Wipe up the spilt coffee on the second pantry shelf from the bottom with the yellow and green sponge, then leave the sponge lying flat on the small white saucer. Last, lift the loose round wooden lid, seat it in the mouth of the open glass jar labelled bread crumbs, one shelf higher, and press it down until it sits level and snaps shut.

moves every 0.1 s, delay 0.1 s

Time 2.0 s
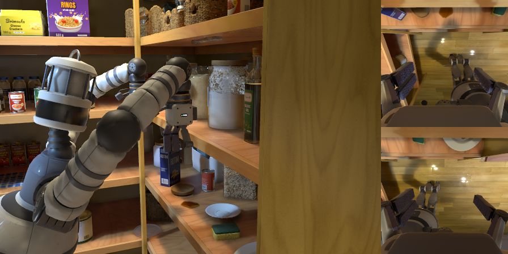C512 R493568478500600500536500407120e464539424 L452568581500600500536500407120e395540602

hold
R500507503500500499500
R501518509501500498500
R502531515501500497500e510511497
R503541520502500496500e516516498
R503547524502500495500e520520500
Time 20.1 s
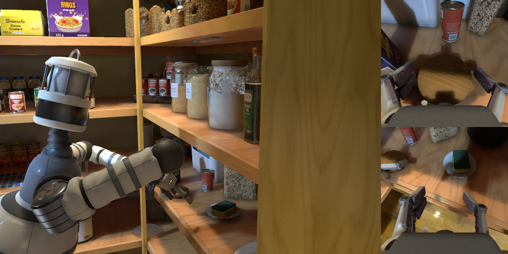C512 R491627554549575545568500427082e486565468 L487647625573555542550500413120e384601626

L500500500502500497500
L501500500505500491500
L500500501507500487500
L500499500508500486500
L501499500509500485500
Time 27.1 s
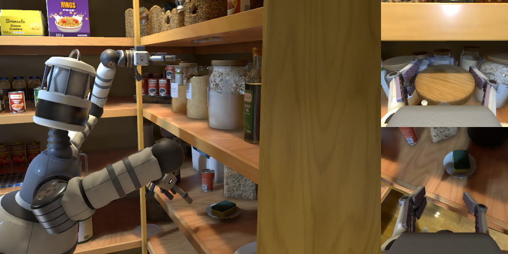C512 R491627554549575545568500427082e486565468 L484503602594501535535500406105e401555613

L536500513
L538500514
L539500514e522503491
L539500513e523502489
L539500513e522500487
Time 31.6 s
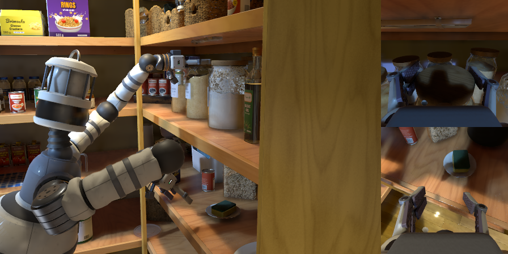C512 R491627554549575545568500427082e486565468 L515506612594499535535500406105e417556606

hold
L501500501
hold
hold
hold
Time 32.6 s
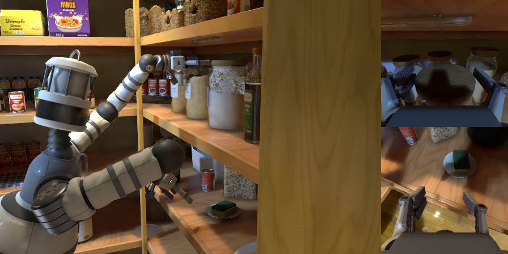C512 R491627554549575545568500427082e486565468 L514507611594500535535500406120e416556607

L466500488e482504513
L458501485e478503514
L453501483e476502513
L454501483
L459501485
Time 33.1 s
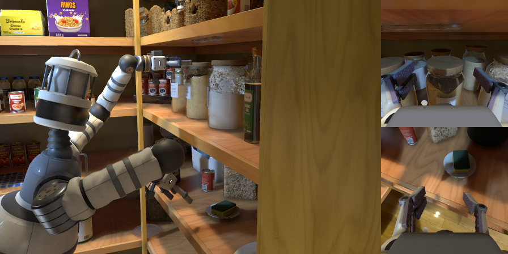C512 R491627554549575545568500427082e486565468 L492507604594499535535500406120e404558614

L469501488
L480500492
L490500496
L496500499
hold
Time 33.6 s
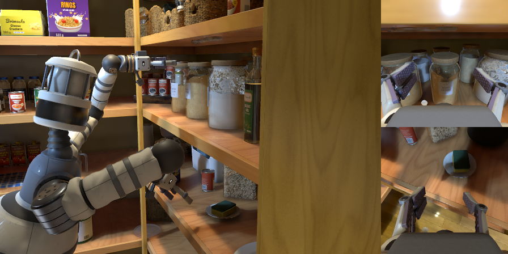C512 R491627554549575545568500427082e486565468 L483507600594500535535500406120e399557615

hold
hold
hold
hold
hold
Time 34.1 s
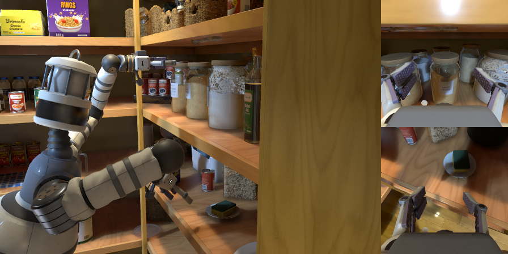C512 R491627554549575545568500427082e486565468 L483507600594500535535500406120e399557615

hold
hold
hold
hold
hold
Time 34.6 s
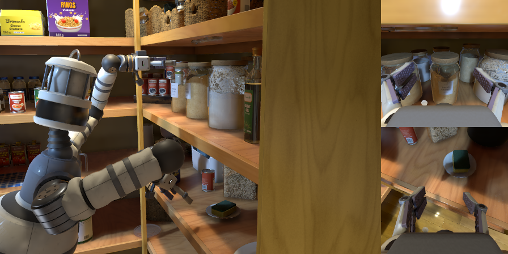C512 R491627554549575545568500427082e486565468 L483507600594500535535500406120e399557615

hold
hold
hold
hold
hold
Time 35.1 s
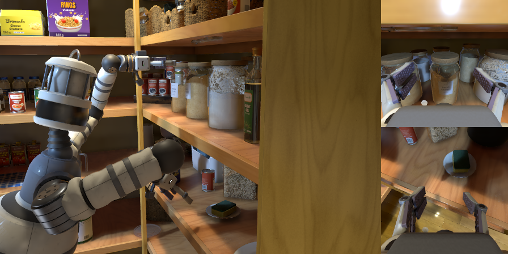C512 R491627554549575545568500427082e486565468 L483507600594500535535500406120e399557615

done
